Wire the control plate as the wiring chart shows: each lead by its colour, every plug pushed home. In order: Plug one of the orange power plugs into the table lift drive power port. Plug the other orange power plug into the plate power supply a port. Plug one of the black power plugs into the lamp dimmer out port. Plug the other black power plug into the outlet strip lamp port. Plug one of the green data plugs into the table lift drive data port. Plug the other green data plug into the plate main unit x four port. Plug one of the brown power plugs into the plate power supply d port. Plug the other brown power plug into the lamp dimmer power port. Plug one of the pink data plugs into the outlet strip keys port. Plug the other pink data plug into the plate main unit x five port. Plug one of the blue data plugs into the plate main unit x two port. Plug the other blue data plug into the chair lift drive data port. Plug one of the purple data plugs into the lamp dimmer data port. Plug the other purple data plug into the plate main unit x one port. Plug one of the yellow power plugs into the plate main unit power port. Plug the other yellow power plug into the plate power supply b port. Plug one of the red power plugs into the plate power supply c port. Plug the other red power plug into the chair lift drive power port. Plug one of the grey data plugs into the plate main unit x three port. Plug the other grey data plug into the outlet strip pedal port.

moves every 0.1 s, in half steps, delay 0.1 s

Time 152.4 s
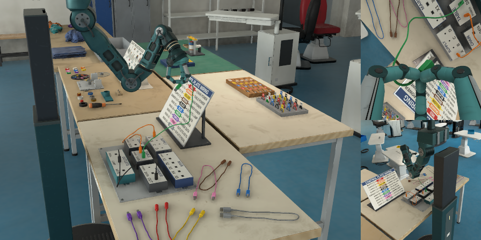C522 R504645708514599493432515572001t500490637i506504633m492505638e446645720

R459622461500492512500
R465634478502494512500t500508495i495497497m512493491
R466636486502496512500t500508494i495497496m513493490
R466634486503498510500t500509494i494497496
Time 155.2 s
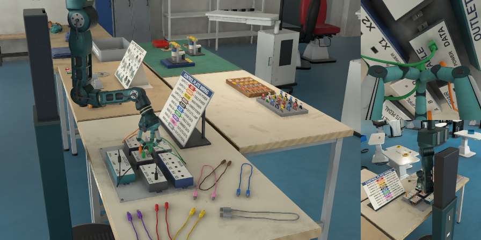C522 R470712690500600500424500565001t500489637i506503634m492505638e392658717

Rt500508496i496498498m511494492
hold
hold
Rt500507495
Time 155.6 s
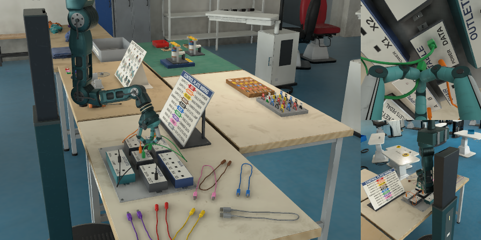C522 R470709690500600500424500565001t500490638i506503634m492505639e392658717

hold
hold
hold
hold
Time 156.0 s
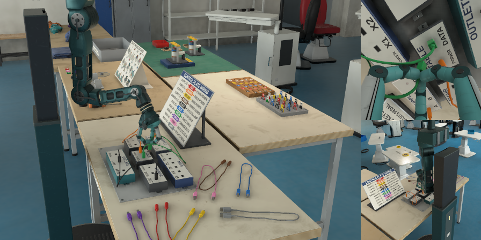C522 R470709690500600500424500565001t500490638i506503634m492505639e393658717

hold
R517486490500516498500t500508494i495497496m512493490
R537470477501532496500
R556462463501548492500m513493490
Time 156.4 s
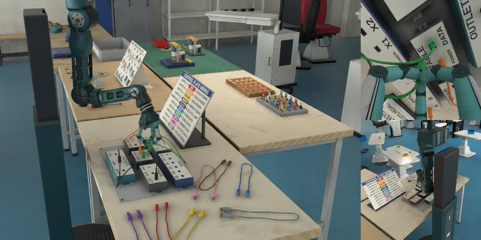C522 R471708689501600500426501568001t500490638i506503634m492505639e394658716

R564462452499560492500
R567468441497568490500t500509494
R562476436497570490500t500510493i493496495m514492488
R556486430495572489500t500511492i492496494m515491487
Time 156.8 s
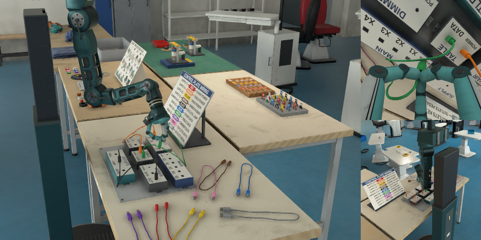C522 R484701680506600498460504591001t500490638i506503634m492505639e410658712

R551492429495572489500i492495493m516491486
R549500427495572489500
R546510430494572487500
R540522432494572487500
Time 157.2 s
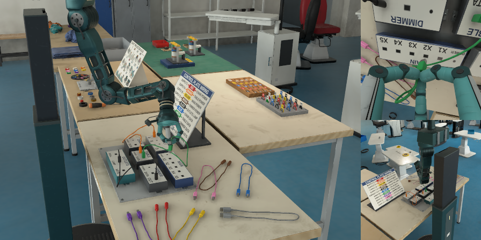C522 R495699665512599491511508599001t500490638i506503634m492505639e428653706

R532534437494568487500
R522538451495556489500
R512538468497542490500
R504532485499524494500
